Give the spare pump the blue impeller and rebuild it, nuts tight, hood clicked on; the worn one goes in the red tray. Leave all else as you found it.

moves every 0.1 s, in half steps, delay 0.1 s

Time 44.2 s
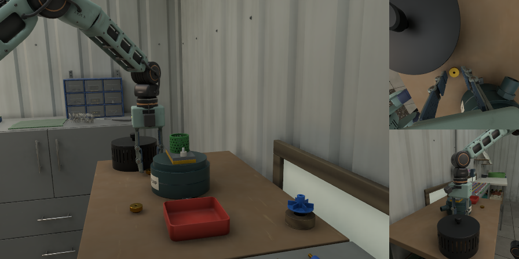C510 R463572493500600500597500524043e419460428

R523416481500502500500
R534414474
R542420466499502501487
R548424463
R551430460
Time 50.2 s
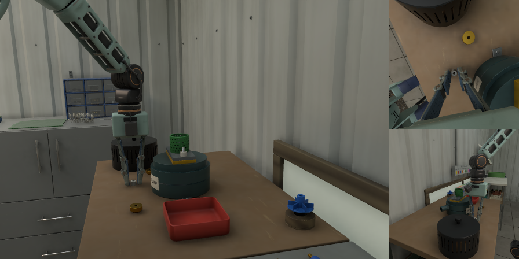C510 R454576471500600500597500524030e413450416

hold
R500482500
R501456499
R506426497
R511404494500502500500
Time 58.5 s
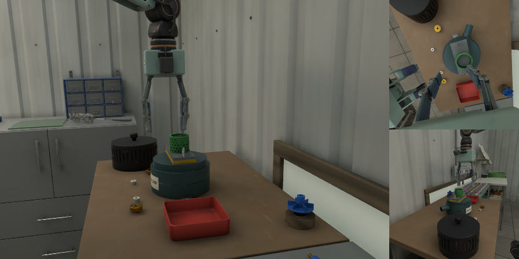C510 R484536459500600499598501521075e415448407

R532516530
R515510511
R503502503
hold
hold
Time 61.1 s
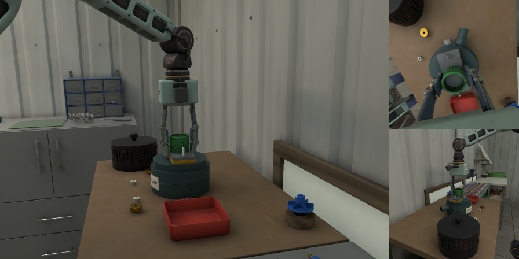C510 R488553463500600500598500521058e423455411

R500432500
R503422500
R511424494
R523442486
R546484477
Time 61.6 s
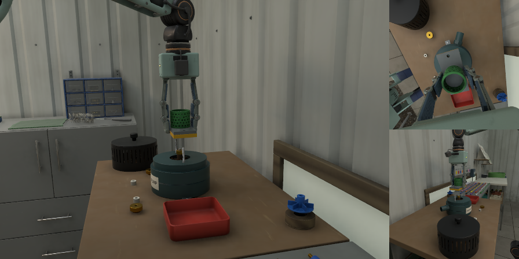C510 R490535461500600500598500521058e421452409

R565526467
R578550460
R582554458
R580554460501500499500
R580558460
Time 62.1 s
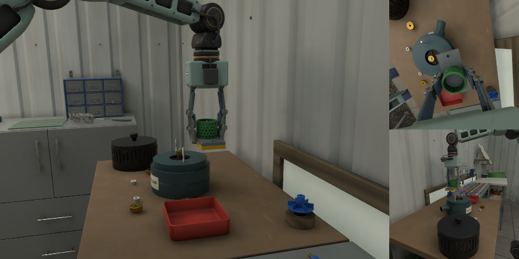C510 R510546451499600500598501521058e435465408

R575562460
R569568463
R560572470
R546574477
R528566487
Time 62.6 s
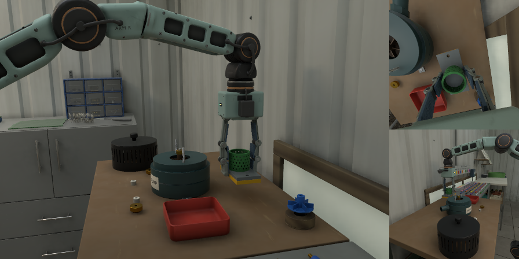C510 R527565442499600500598501521058e447483408

R514552494
R506536497
R501528499
R500522500
R500516500
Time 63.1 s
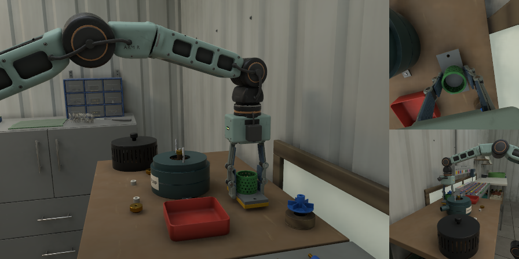C510 R529576441500600500598500521058e450487408

R500506500
hold
hold
R500500500
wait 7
R500500500500500500518
hold
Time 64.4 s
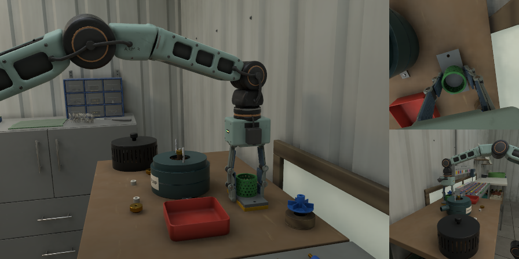C510 R529576441500600500598500521060e450488408

hold
hold
R500496500
R500478500
R500456500
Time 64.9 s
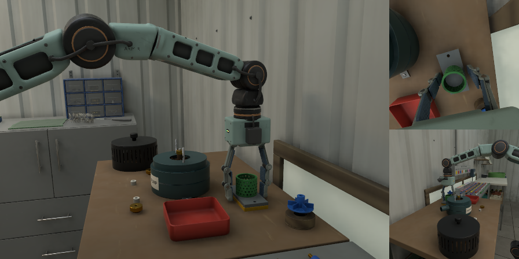C510 R529574441500600500598500521076e449487408

R500428500
R496408502
R486402506
R471416514
R450438528
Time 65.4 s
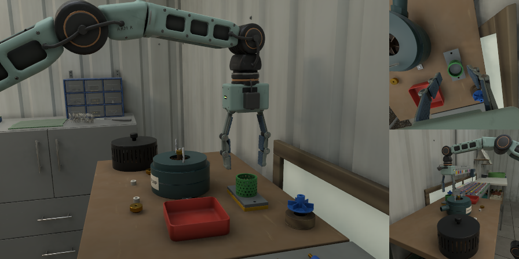C510 R526552442500600500598500521076e445479408

R431454537500500500460
R418470542500500500460
R411478544499500501460
R409482546500498503467
R411484546
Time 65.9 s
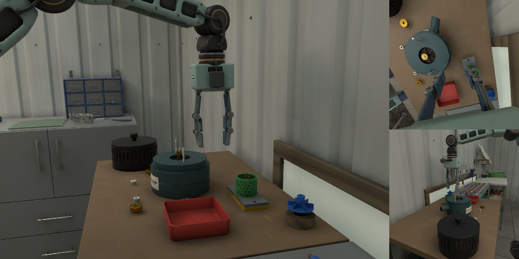C510 R505543454501600500598499521042e430460408

R416496545
R422508540
R449522526
R474528514
R490522505
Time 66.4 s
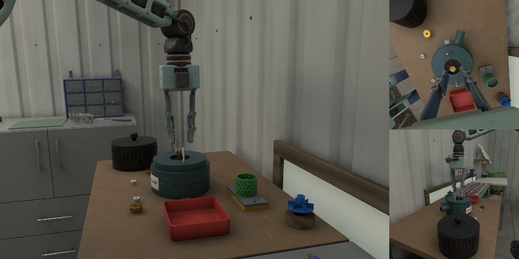C510 R488546462500600500598500521035e421453410

hold
hold
hold
R501510501
R501520501
R500522500
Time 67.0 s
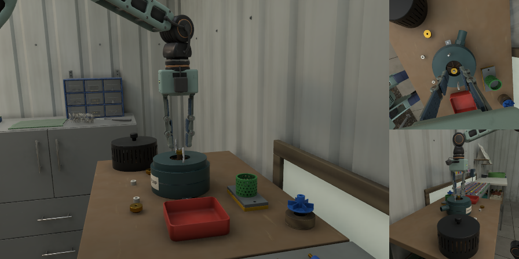C510 R488549463500600500598500521035e422454410

R500516500
hold
R500502500
R500500500500500500479
hold
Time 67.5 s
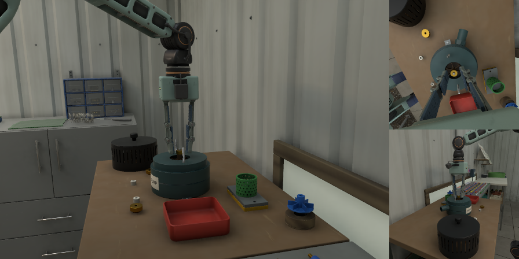C510 R488552463500600500598500521035e423454410

R500500500
hold
hold
hold
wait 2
R500478500
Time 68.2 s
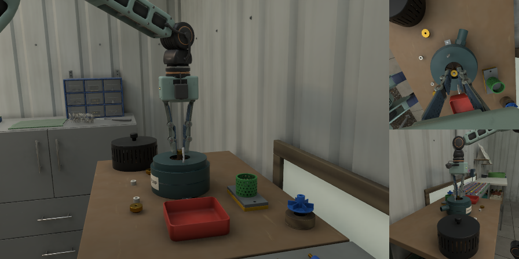C510 R488552463500600500598500521019e423454410

R497454500
R487444496
R474452493
R450478487
R427508482
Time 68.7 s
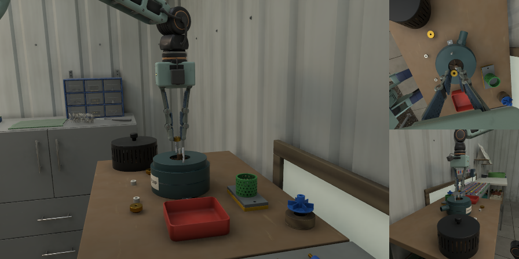C510 R484541462500600501598500521019e416449407

R414534478
R411550476499498501500
R415562477
R420570478
R434578483500498500500
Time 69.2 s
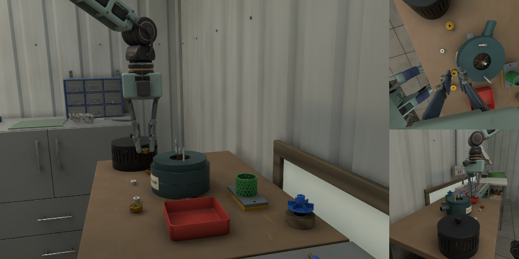C510 R461553456500600500597500522019e403441403

R453582489
R473574494
R489558498
R496544499
R499532499
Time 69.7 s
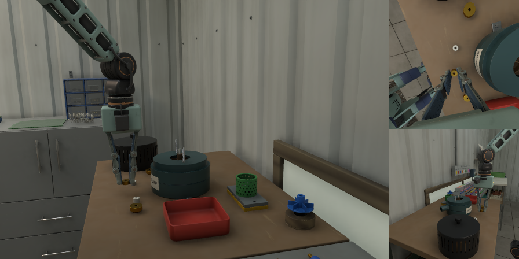C510 R452572454500600500597500523019e407444406

R500522500
R500516500
hold
hold
R500502500500500500516
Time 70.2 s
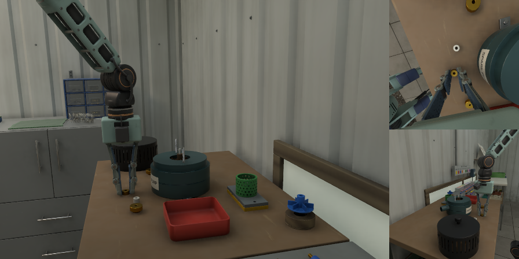C510 R452576454500600500597500523019e409445407

hold
hold
hold
R501498499
R501480499
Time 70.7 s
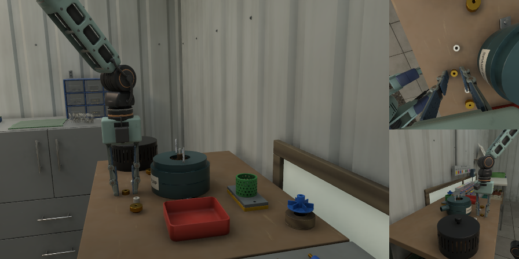C510 R452577454500600500597500523035e409445407

R501458501
R506430503
R517414505
R531410507
R544414511499502501493
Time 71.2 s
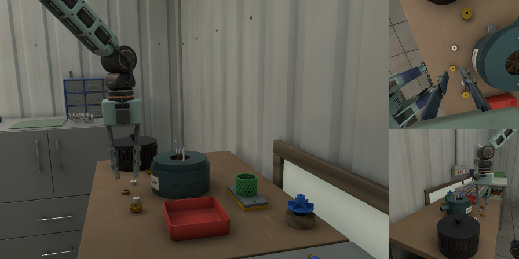C510 R455560454501600500597499523035e402441403

R559424516
R572432520
R582444520
R584454520500502500500
R580472519
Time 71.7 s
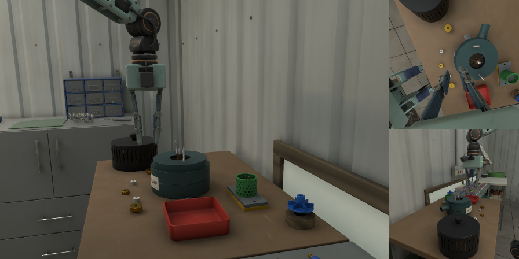C510 R472541459500600500598500522028e410445405

R573492518
R556522516
R537546510
R520552505
R506546503
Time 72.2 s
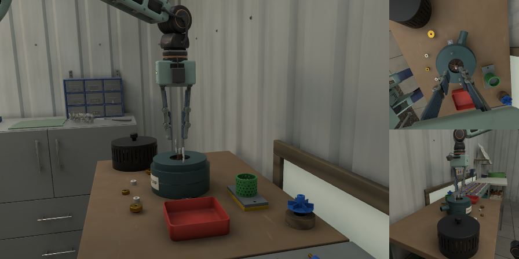C510 R488545462499600499598501521028e422454410

R499526501
R500508500
hold
hold
R500510500
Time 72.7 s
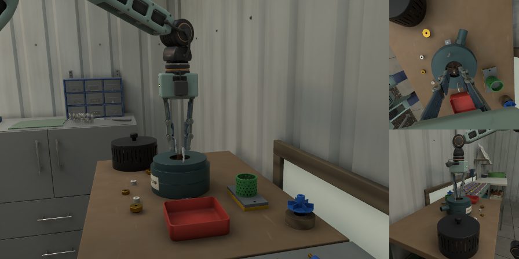C510 R488550462500600500598500521028e422454410

R500520500
R501524501
R501518501
R500510500
hold
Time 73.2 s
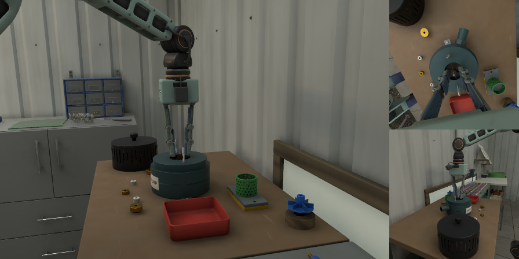C510 R488554463500600500598500521028e423455411

hold
R500500500500502500481
hold
R500500500500500500500
hold
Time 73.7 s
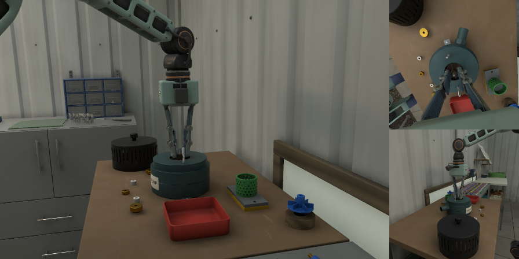C510 R488554463500600500598500521015e423455411

hold
hold
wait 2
R500478500
R500454500
R500436500
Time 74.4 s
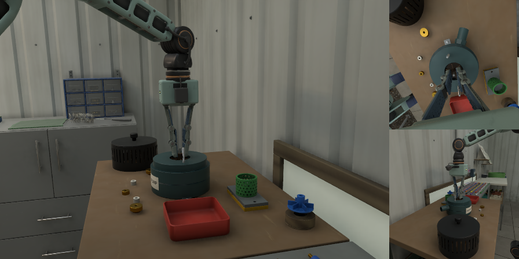C510 R488551463500600500598500521015e422454410

R500426500
R500420500
R501420496
R502426483
R506440464
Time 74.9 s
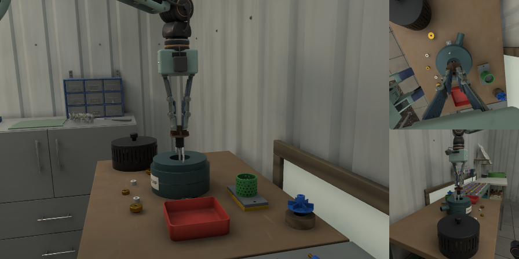C510 R488531462500600500598500521015e418451408

R512476440
R515510419
R517530407
R517534402
R518534400
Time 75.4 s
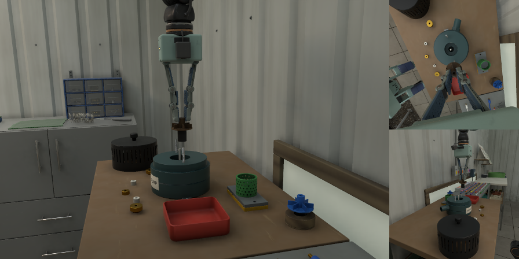C510 R491530442500600500598500521015e415447399

R517536402
R516540403
R516546409
R515556419
R513564433
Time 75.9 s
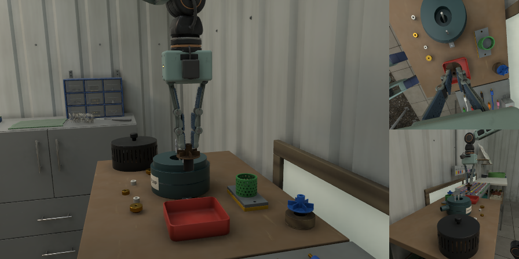C510 R496541416500600500598500521015e416446390

R508560459
R503548481
R500528494
hold
hold
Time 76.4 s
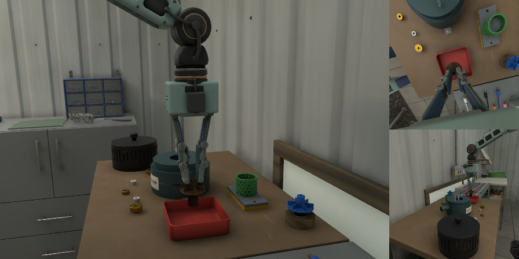C510 R497553408500600500598500521015e419448389

R500498500
R501502501
R504514504
R506526505
R504532504
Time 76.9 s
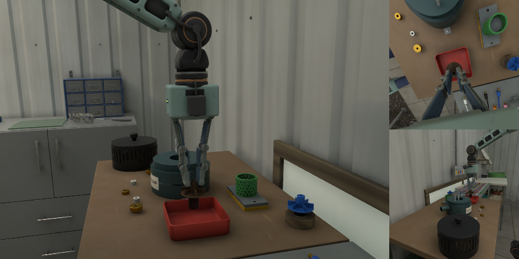C510 R498556409500600500598500521015e421449389

R503532503
R500528500
R500520500
R500514500
R500512500
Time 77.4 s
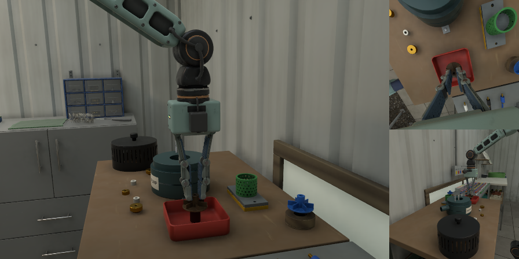C510 R498563409500600500598500521015e423451389

hold
hold
R500502500500500500513
hold
R500502500
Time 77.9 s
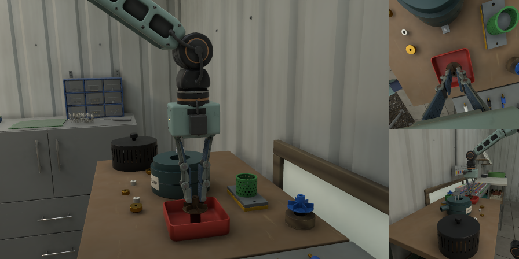C510 R498564409500600500598500521025e423451389

hold
R500496500
R500480500
R506462500499496499500
R530462500494486497500
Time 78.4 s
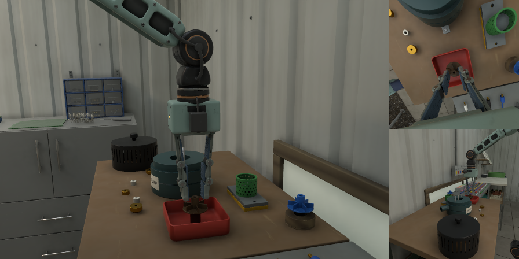C510 R498560409500600499598500522028e422450389

R557476500489476498500
R578492501484470496500
R586500500484468494500
R591502499485468492500
R591504499487468491500
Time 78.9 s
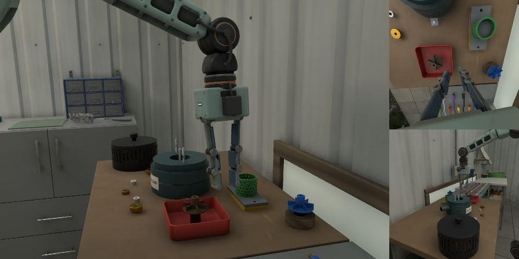C510 R518557409506599488588501547028e434461393

R592502500485466489500
R591502502487466488500
R591502502488466486500
R589502500488466486500
R578502501490472488500
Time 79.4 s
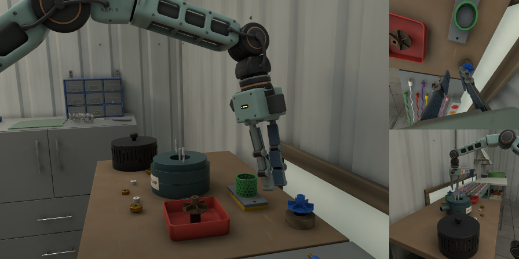C510 R543557409520596480569501572028e445476398

R560502503494478489500
R534500501497488492500
R511498500498496496500
hold
hold
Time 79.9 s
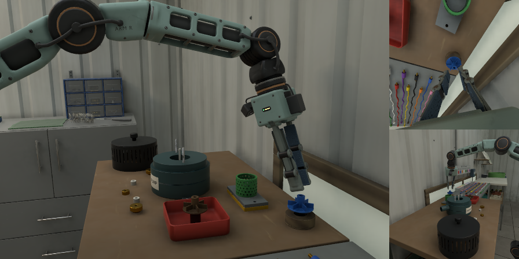C510 R551557409527594479562500579028e448481400

R503510500
R506518503
R506522503
R501518501
R500514500
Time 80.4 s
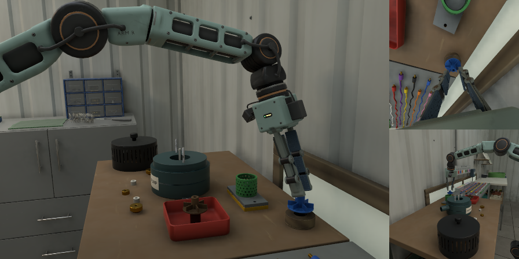C510 R552561409527594479562500579028e449483400

R500512500
hold
hold
R500500500500500500481
hold
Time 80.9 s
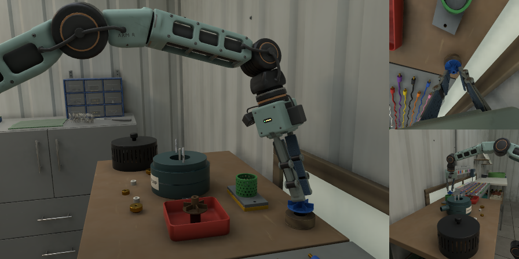C510 R552563409527594479562500579028e449483400

hold
hold
hold
hold
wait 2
R500478500
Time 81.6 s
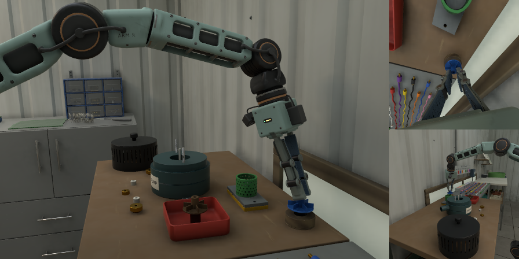C510 R552563409527594479562500579015e449484400

R499454501
R494426503500506500500
R489414509500514500500
R474418522500520500500
R456438536500520500500
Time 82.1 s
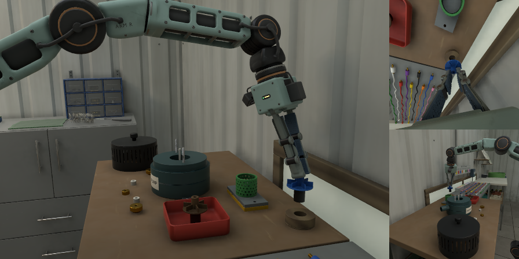C510 R550547411525594477567500574015e447480403

R438458549500520500500
R426476560499520501500
R419486567499522501500
R419488567499522501500
R419488564501522501500
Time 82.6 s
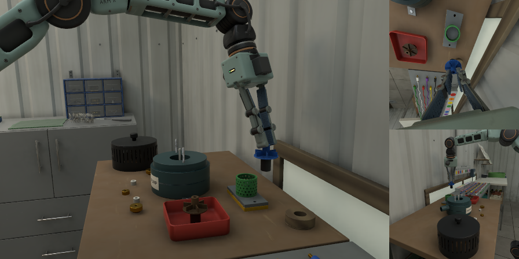C510 R532538426521594472580500560015e436467410

R419488567501522501500
R418486569501522501500
R419486567500522503500
R419488564500522503500
R421488566499522501500
